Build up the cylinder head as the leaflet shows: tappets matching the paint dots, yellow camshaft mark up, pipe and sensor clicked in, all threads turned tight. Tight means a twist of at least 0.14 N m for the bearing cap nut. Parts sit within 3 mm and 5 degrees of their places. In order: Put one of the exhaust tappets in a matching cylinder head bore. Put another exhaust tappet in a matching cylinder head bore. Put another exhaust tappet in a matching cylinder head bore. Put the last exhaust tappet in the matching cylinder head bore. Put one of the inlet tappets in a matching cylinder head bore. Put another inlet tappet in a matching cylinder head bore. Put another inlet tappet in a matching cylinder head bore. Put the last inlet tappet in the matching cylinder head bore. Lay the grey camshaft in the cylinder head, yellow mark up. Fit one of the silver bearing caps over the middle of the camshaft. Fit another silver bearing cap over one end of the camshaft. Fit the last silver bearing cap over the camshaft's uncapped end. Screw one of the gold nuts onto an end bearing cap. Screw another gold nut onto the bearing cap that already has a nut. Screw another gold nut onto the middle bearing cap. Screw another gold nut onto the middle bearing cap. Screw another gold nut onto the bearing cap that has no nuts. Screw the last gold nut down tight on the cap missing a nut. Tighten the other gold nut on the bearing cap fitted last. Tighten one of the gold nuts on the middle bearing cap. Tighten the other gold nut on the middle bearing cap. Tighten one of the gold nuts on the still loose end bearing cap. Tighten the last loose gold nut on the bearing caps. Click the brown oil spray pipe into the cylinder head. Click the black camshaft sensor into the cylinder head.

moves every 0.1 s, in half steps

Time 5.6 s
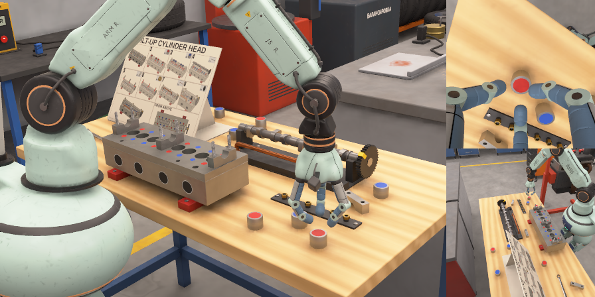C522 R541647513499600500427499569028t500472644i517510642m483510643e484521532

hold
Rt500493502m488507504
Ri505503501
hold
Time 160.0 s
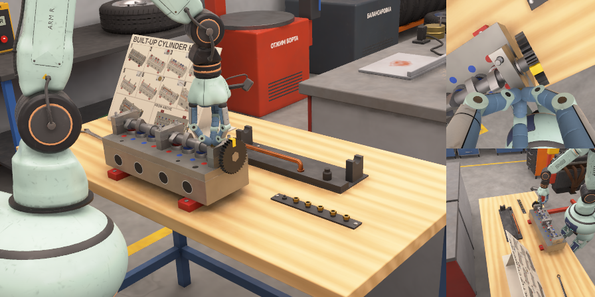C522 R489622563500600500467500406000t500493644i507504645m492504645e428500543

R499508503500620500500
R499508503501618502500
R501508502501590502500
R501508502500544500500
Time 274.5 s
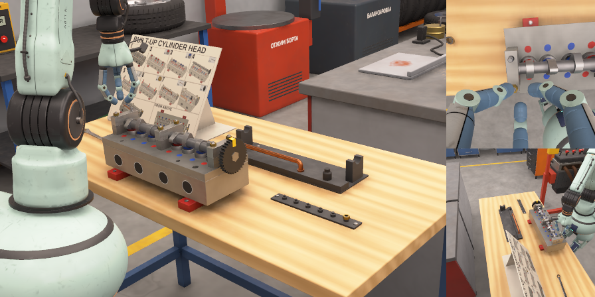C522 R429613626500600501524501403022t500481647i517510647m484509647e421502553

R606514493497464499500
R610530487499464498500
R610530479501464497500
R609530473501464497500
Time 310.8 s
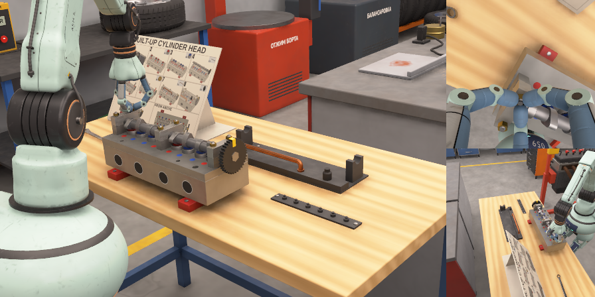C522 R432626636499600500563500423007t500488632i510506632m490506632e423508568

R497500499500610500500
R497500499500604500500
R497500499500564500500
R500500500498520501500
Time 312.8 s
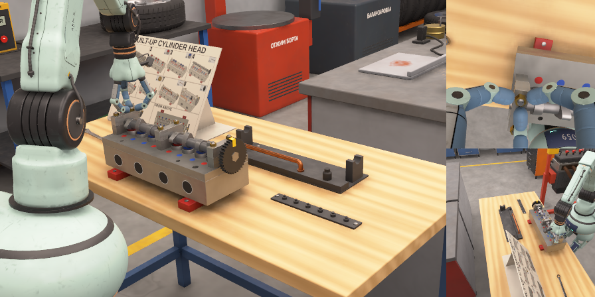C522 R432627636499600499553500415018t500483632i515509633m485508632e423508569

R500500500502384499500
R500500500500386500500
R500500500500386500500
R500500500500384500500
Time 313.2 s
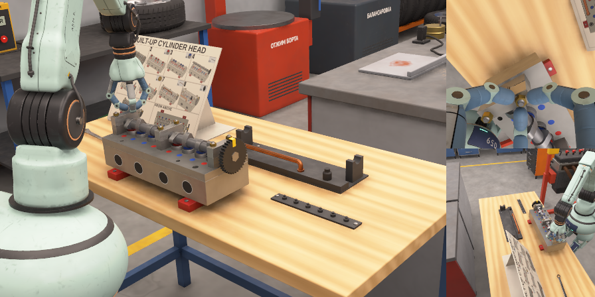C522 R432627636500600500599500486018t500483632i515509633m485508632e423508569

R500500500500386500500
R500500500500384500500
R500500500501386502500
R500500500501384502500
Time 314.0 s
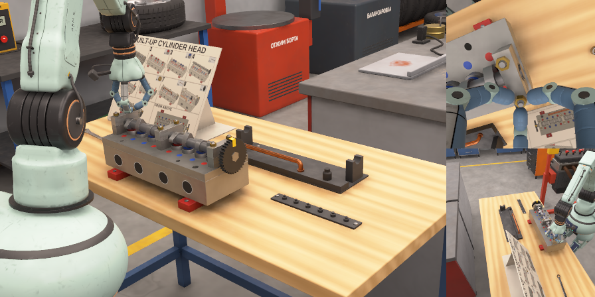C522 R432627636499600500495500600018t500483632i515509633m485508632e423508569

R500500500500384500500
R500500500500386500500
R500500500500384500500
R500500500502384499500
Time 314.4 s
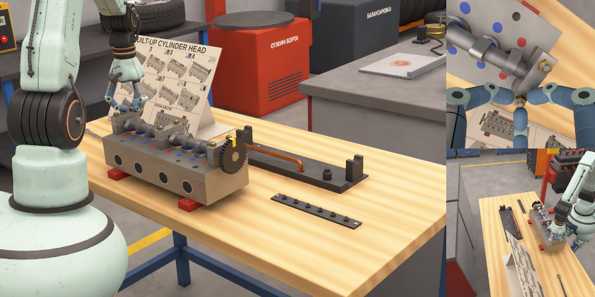C522 R432627636499600500420500560018t500483632i515509633m485508632e423508569

R500500500502386499500
R500500500500386500500
R500500500500384500500
R500500500502384499500
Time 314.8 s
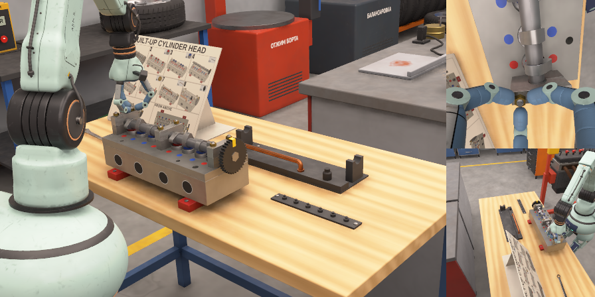C522 R432627636499600500403499476018t500483632i515509633m485508632e423508569

R500500500502394499500
R500500500500436500500
R500500500500478500500
hold
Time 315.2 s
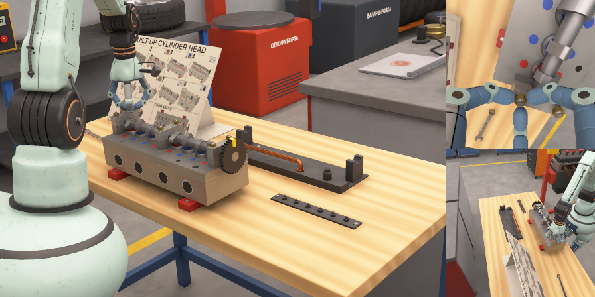C522 R432627636499600500420499440018t500483632i515509633m485508632e423508569

hold
Rt500505500i496497500m504498500
hold
Rt500505500i496497500m504498500
Rt500499500i495498500m504498500
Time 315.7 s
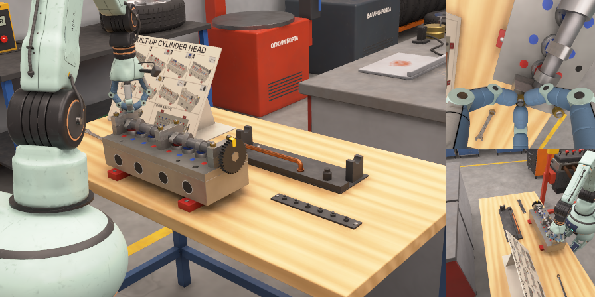C522 R432626636499600500420499440010t500487633i511506633m489507633e423508568

Rt500500499i499500500m501500500
Rt500509493i488493490m512493490
Rt500519486i478487477m522487478
Rt500523481i473484468m527484469
hold
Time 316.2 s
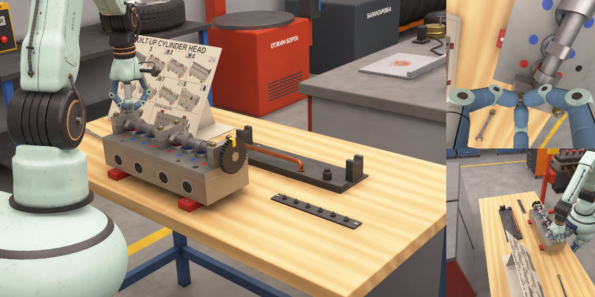C522 R432626636499600500420500440007t500488632i510506632m490506632e423508568

hold
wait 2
R499502498500506500500
R499502498500544500500
R500502500498582501500
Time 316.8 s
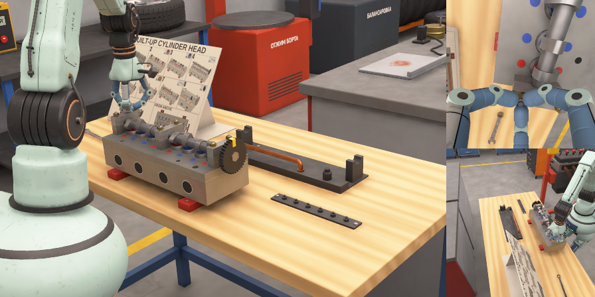C522 R432626636500600500408500460007t500488632i510506632m490506632e423508568

R500502500498600501500
R499500498498606501500
R499500498500602500500
R499502498500604500500
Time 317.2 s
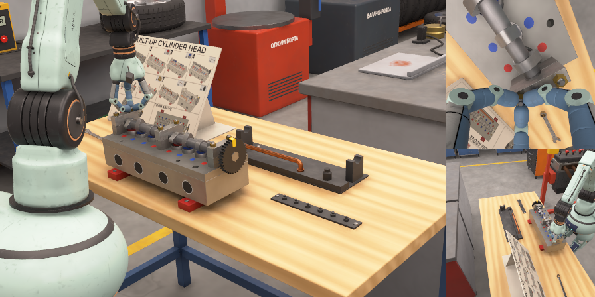C522 R432626636500600500407500537007t500488632i510506633m490507632e423508568

R499500498498604501500
R499500498498602501500
R499500498500604500500
R499500498500602500500
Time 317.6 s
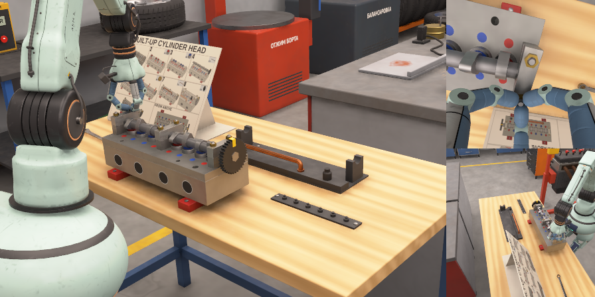C522 R432626636500600500460500592007t500489632i510506633m490507632e423508568

R499500498498602501500i473483467m526483468
R499500498498604501500
R499500498500604500500
R499500498500602500500
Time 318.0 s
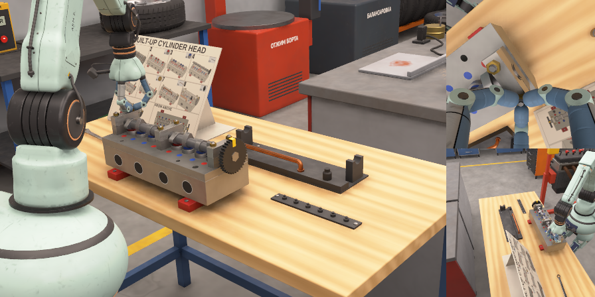C522 R432626636500600499537501593007t500489632i510506633m490507632e423508569

R500500500500602500500
R500500500500604500500
R500500500500604500500
R500500500500602500500
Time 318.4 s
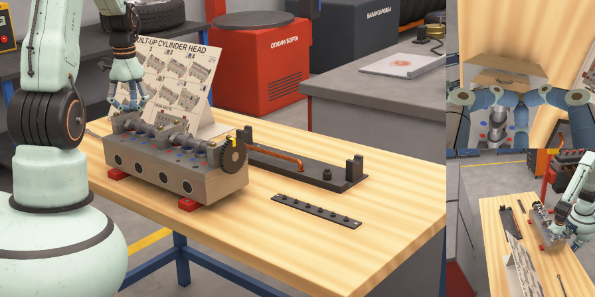C522 R432627636500600499592501539007t500489632i510506633m490507632e423508569

R500500500500602500500
R500500500500604500500
R500500500500604500500
R500500500500600500500
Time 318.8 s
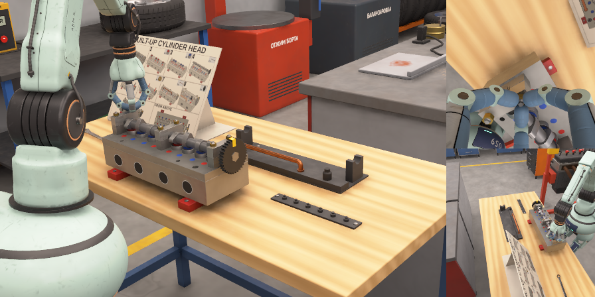C522 R432627636499600499592500462007t500489632i510506633m490507632e423508569

R500500500500584500500
R500500500500564500500
R500500500500546500500t500521482i473483466m526482467
R500500500500534500500
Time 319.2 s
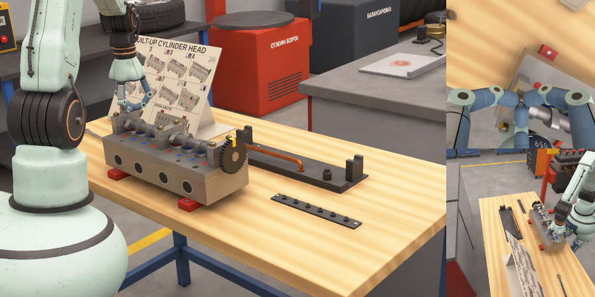C522 R432627636499600500567500426007t500488632i510506633m491507632e423508569

R500500500500518500500
hold
hold
Rt500517487i477486476m521485477
Rt500506496i491494493m509494493
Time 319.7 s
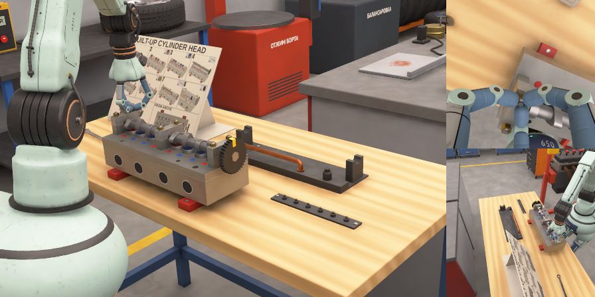C522 R432627636499600500563500423007t500488632i510506633m491507632e423508569

Rt500499500i501500500m499500500
Rt500497500i503502500m497502500
Rt500495500i504503500m495503500
Rt500493500i506504500m494503500
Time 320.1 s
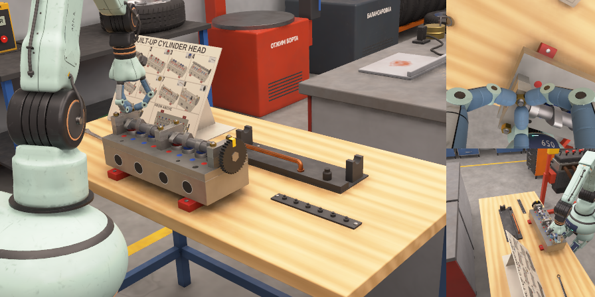C522 R432627636499600500563500422015t500484632i513508633m487509632e423508569

Rt500496500i504502500
Ri502501500m498500500
R500496500
R499478498
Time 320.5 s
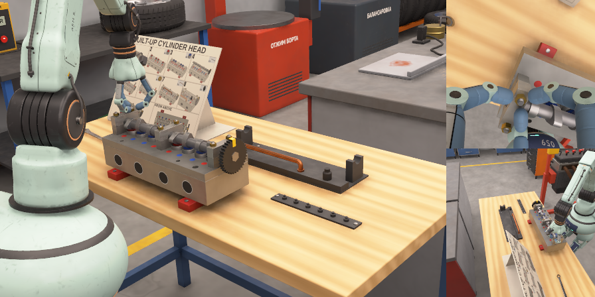C522 R432626636499600500563500422021t500481632i516509633m484509632e423508568

R499460498500492500500
R497462497500458500500
R494474496500422500500
R494488494500400500500
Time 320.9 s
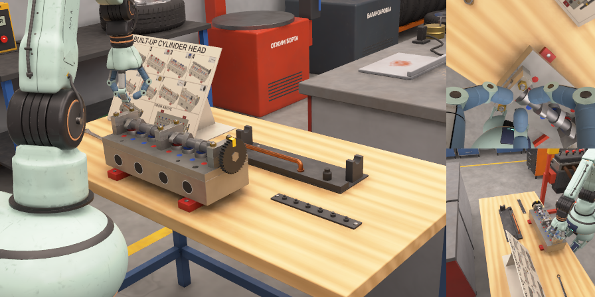C522 R431619635500600500589500454021t500481632i516509633m484509632e422506564

R494498494500392500500
R494500494500390500500
R493500492500390500500
R493500492500388500500
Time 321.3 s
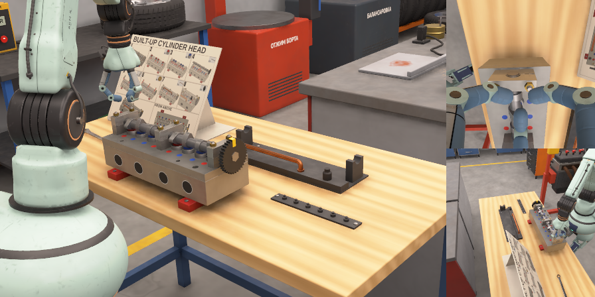C522 R429619633500600499593500536021t500481632i516509633m484509632e422505562

R493500492500388500500
R494500494500390500500
R494502494500390500500
R493502492500390500500
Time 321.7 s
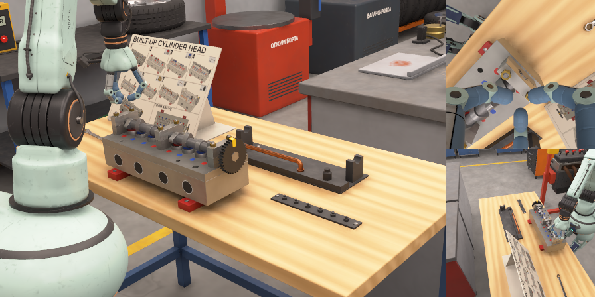C522 R428619632500600500535500593021t500481632i516509633m484509632e421504561

R493500492500390500500
R493500492500388500500
R491500493500390500500
R491500493500388500500
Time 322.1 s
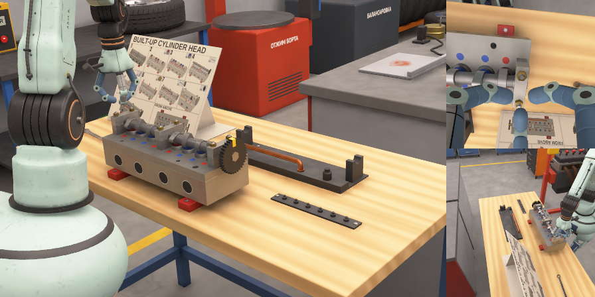C522 R426619630500600500453500588021t500481632i516509633m484509632e421504560

R494500494500388500500
R494500494500390500500
R493500492500388500500
R493500492500388500500
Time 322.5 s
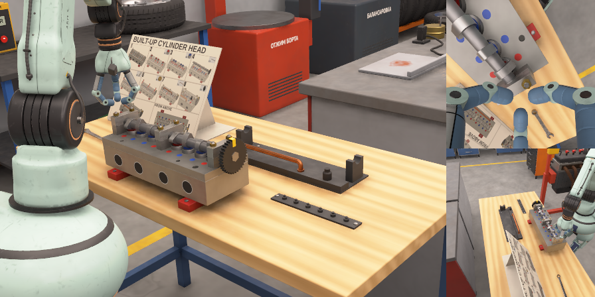C522 R424619628500600500403500523021t500481632i516509633m484509632e420503558

R494500494500390500500
R493500492500388500500
R493504492500392500500
R494516494500410500500
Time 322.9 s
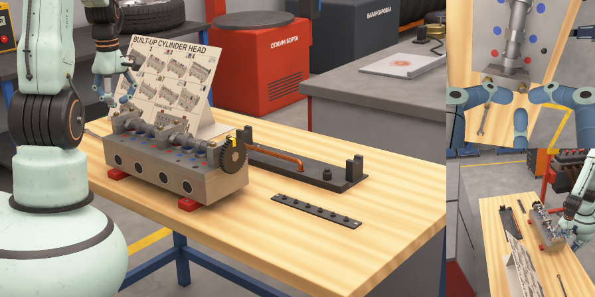C522 R423620627500600500417500444021t500481632i516509633m484509632e420503557

R497530497500432500500
R497536499500464500500
R499534498500488500500
R500520500
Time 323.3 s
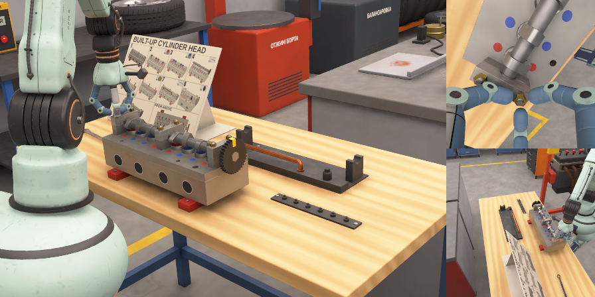C522 R422627626500600499433499426021t500481632i516509633m484509632e420504562

hold
hold
R500498500t500505501i495497500m504498501
R501496502
Rt500505500m504497500
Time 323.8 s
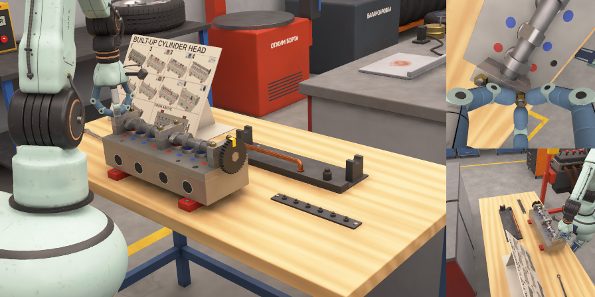C522 R423626626500600500432500426013t500486633i513507633m487508633e420505562

Rt500505500i495497500m505497500
Rt500505500i499500500m505497500
R500500500500508500500t500500499i499499499m501499499
R500502500500550500500t500503497i494497496m505497496
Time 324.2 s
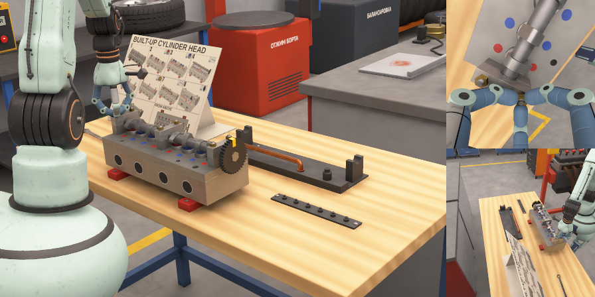C522 R423626626500600500427500432010t500487633i512507633m489506634e420505562

R500502500500594500500t500506495i490494493m508495493
R500500500500612500500t500506496
R500500500500616500500t500506496i490495493m508495494
R500500500500618500500t500507495i490495492m509495492
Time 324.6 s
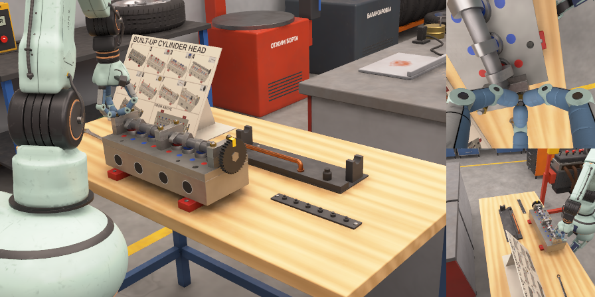C522 R423626626500600500400500510008t500488632i511506633m490506632e420505562

R500500500500618500500i490494492m510495492
R500500500500618500500
R500500500500616500500
R500500500500616500500
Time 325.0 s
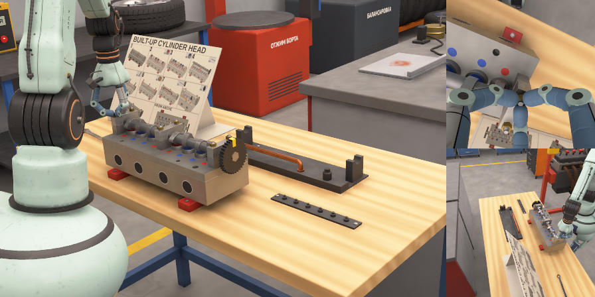C522 R423626626500600500445500584007t500488632i511506632m490506632e420505562

R500500500500616500500
R500500500501618502500
R500500500501616502500
R498500501500618500500
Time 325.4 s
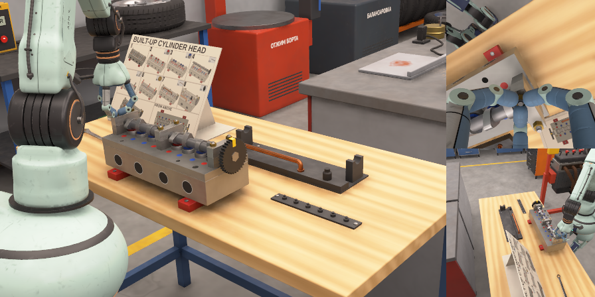C522 R423626626500600500532500595007t500488632i511506632m490505632e420505562

R498500501500616500500
R498500501500616500500
R498500501500616500500
R498500501500616500500
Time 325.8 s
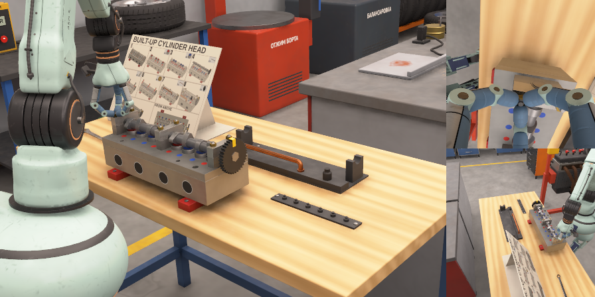C522 R423626626500600499594500535007t500488632i510506632m490506632e420505562

R500500500500618500500
R501500502500618500500
R501500502500618500500
R501498502502616499500
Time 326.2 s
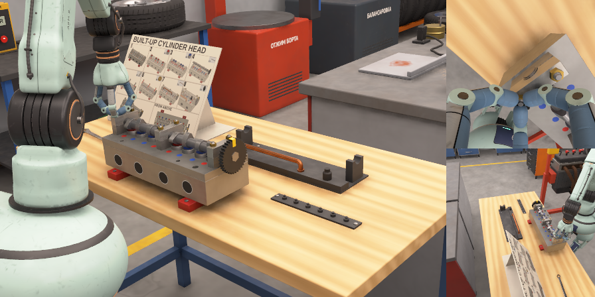C522 R423626626500600499586500448007t500488632i510506632m490506632e420505562

R501498502502616499500
R500500500500616500500
R500500500500610500500
R501500502500566500500
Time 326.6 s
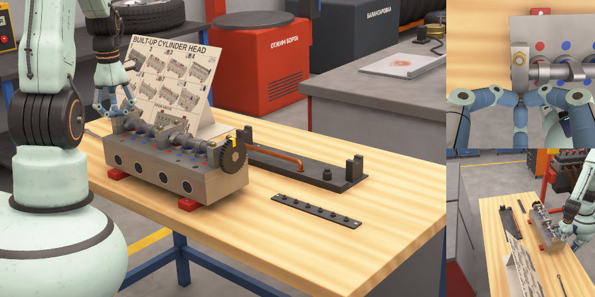C522 R423626626500600500521500402007t500488632i510506632m490506632e420505562

R500500500500522500500
hold
Rt500506496i492495494m508495493
Rt500503498i495497496m505497496
Rt500501499i498499499m502499499
Rt500499500i501500500m499501500
Rt500497500i503502500m497502500
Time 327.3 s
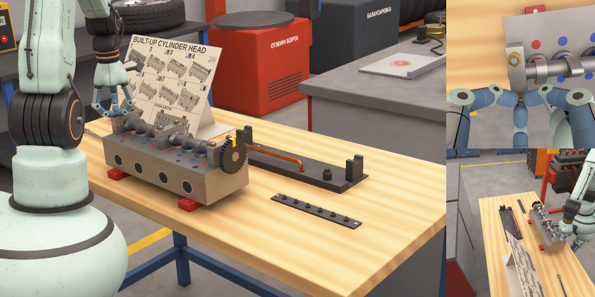C522 R423626626500600500517500401009t500488632i511506633m489506632e420504562

Rt500496500i504502500m496502500
hold
Rt500498500m498501500
hold
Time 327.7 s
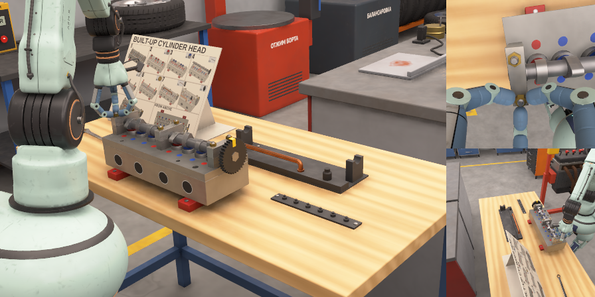C522 R423626626500600500517500401017t500484632i515508633m486508632e420505562

R500500500500492500500
R500500500500452500500
R500500500500408500500
R500500500500388500500
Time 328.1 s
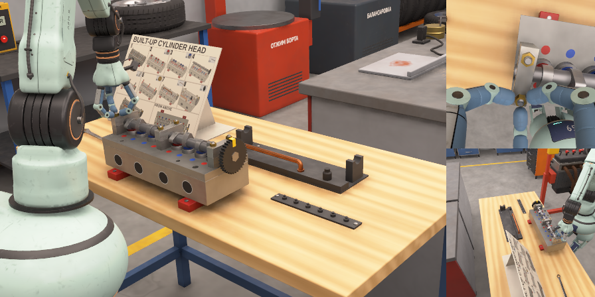C522 R423626626500600500551500414017t500483632i515508633m485508632e420505562

R500500500500388500500
R501500502500386500500
R501500502500384500500
R500500500500384500500
